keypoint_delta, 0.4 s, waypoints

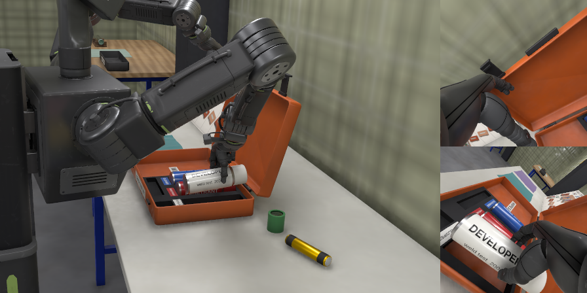R 25 503 1259, 2 100 1, -31 0 95, 45, tips 13 11 105, 20 68 105, 5 69 105, -8 36 47, -18 35 43. L 6 302 1525, 0 100 0, -89 0 -45, 81, tips 13 11 103, 20 -89 104, 5 -90 105, -8 -33 56, -18 -32 50. Base. Camera 607, 2 32 95, 100 -5 0

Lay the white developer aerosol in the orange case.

R499527500505499517515499490t502531492i499484497m500484496r500500500l501499501 L500500500t500500500i500500500m500500500r500500500l500500500
